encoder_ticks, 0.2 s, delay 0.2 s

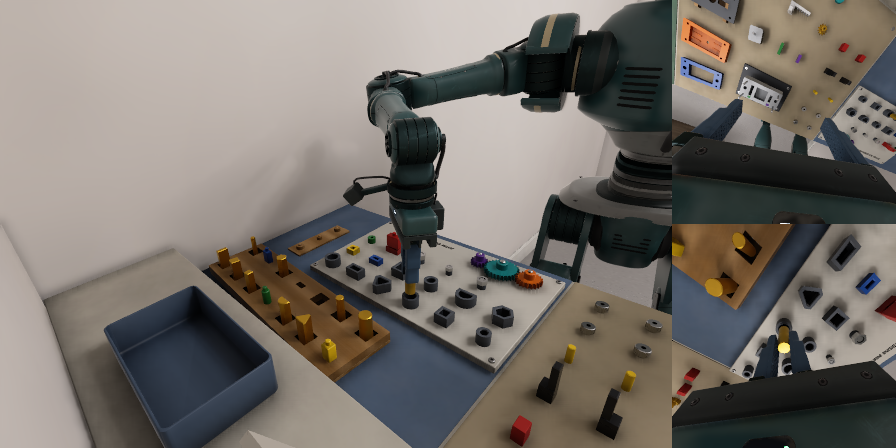R joints 78 56 -83 92 -97 88 -90, 492 -314 78, 1 -1 -100, -80 -60 0, 16. L joints 107 22 -90 74 -77 100 -126, 523 98 271, 0 0 -100, 0 -100 0, 110. Torso joints 412. Base. Camera 959 -111 420, -72 -53 -44, -56 83 -8
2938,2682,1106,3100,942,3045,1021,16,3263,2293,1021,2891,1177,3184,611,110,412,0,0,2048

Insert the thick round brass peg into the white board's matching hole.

2933,2679,1095,3096,938,3031,1022,9,3263,2293,1021,2892,1177,3183,612,110,413,0,0,2048
